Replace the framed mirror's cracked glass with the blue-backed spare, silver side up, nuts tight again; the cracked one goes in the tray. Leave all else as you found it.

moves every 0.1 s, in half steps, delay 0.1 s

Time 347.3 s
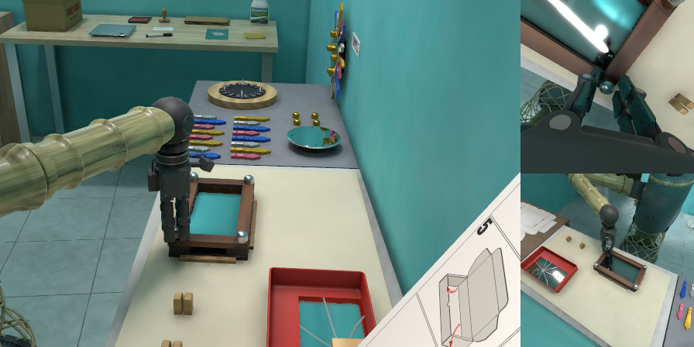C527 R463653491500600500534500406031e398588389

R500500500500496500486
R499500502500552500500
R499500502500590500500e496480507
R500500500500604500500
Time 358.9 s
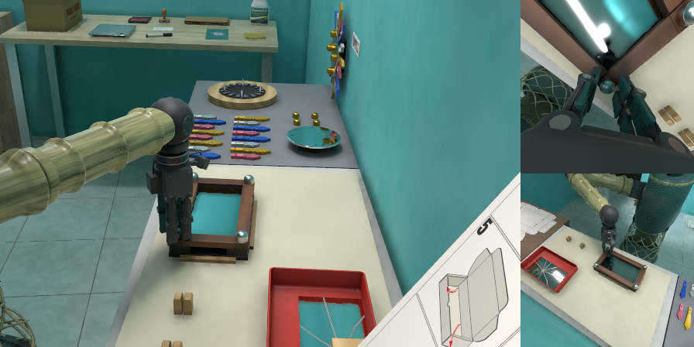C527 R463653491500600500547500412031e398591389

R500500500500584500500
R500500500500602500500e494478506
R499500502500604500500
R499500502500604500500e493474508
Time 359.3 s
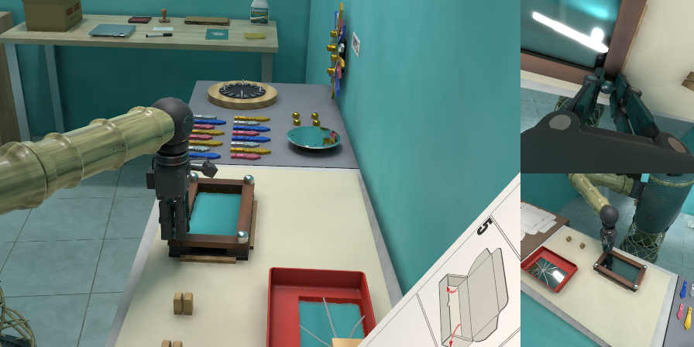C527 R463653491500600500487500401021e398588390

R499500502500604500500
R500500500500604500500e491474506
R500498500500604500500
R500498500500604500500e492474509
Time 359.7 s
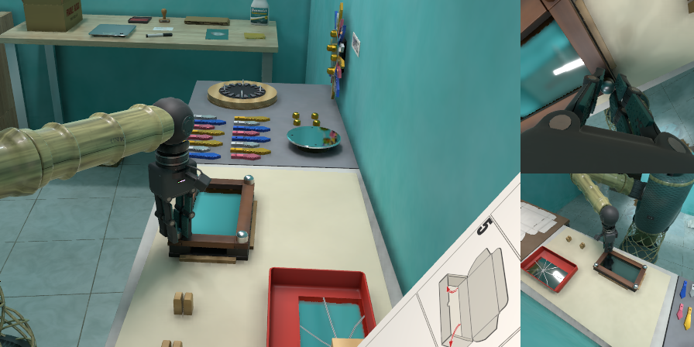C527 R463653491500600500420500441021e396582391

R499498502500604500500
R499498502500604500500e490470513
R499498502500602500500
R499498502500604500500e489466514
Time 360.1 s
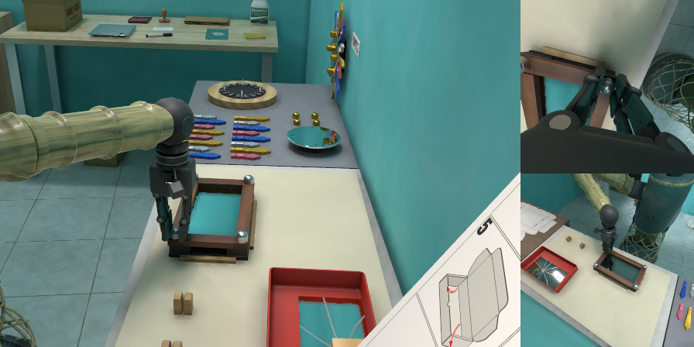C527 R463653491500600500401500516021e394575394

R499498502500604500500
R499498502500604500500e490464517
R499498502500604500500
R499498502500606500500e487462522
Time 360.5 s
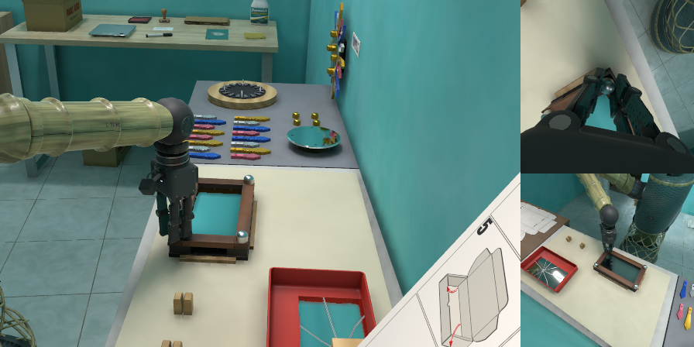C527 R463653491500600500442500582021e392568398

R499498502500606500500
R499498502500610500500e485458528
R499498502500610500500
R499498502500610500500e484454535
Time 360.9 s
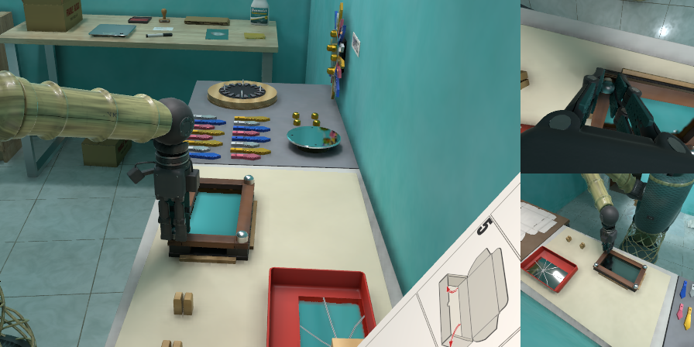C527 R463654491500600500521500598021e388559403

R499498502500608500500
R501498503500608500500e482450545
R501498503500610500500e483452548
R501498503500610500500
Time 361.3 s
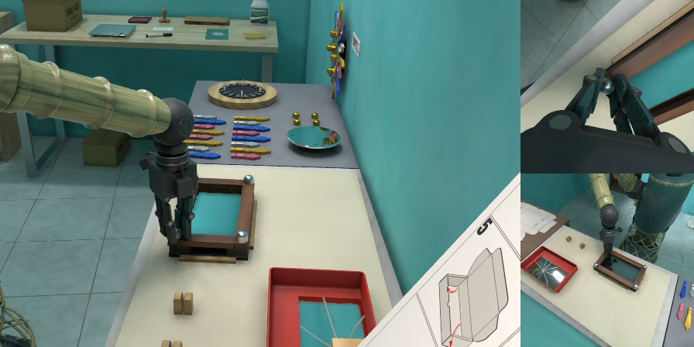C527 R463654491500600500586500551020e385548412

R499498502500610500500e477448561
R501498503500596500500
R501498503500554500500
R501498503498516499500
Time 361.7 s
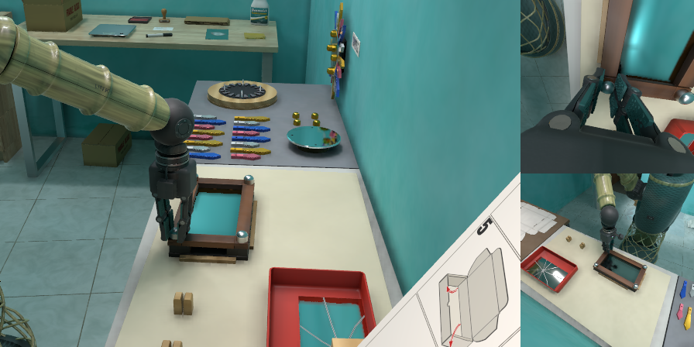C527 R463654491500600500598501479020e380537424

Re499500497
hold
hold
R499498502500452500510
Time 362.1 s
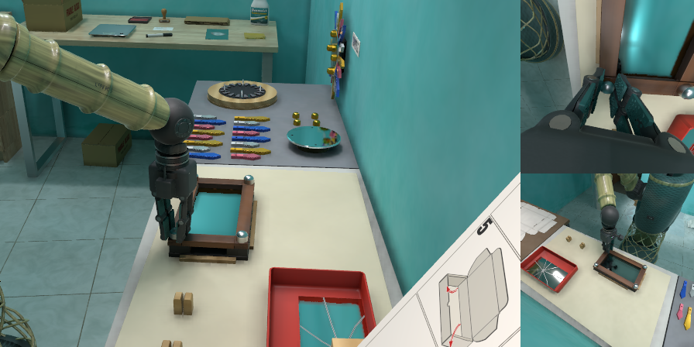C527 R463654491500600500597500476020e380537426

R499498502500406500500e517544440
R502498501500388500500
R501500498500388500500e522556436
R499500502500390500500
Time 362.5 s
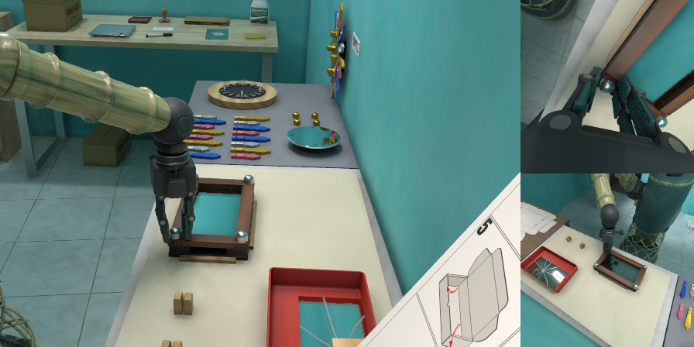C527 R463653491500600499591500541031e383543417

R500502500500392500500e520552451
R500502500500390500500
R500500500500390500500e517550461
R499498502500390500500e517550464
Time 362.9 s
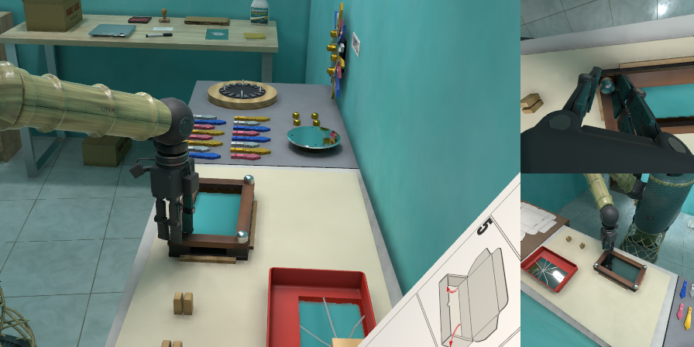C527 R463653491500600500530500595031e387555406

R500500500500392500500e516546470
R500502500500394500500e516544474
R499500502498394499500
R499500502498396499500e513536482
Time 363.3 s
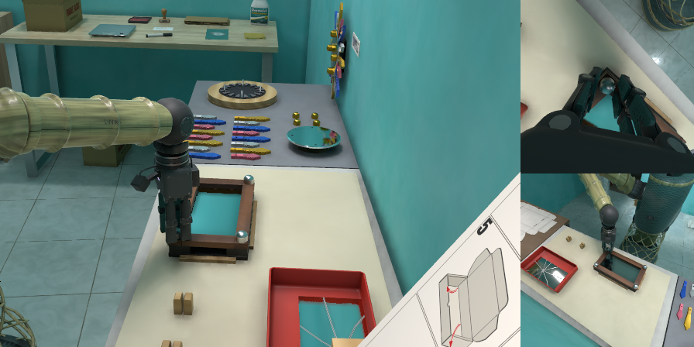C527 R463653491500600500451500587031e391565399

R499500502500396500500
R501500498500396500500e513540482
R500500500500396500500
R499500502498396499500e512534488
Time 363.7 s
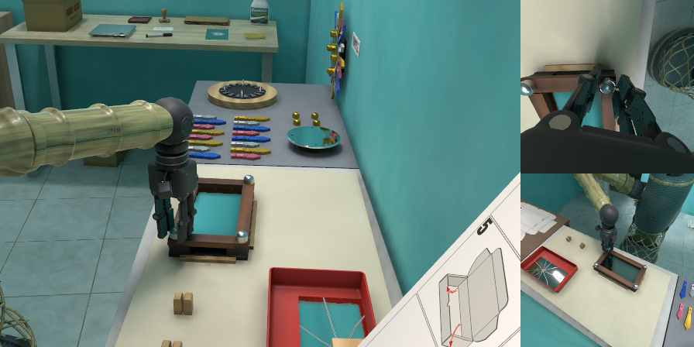C527 R463653491500600500403500525031e393573395

R499500502498396499500
R500500500500396500500e511530490
R500500500499396502500e511532490
R500500500498396499500
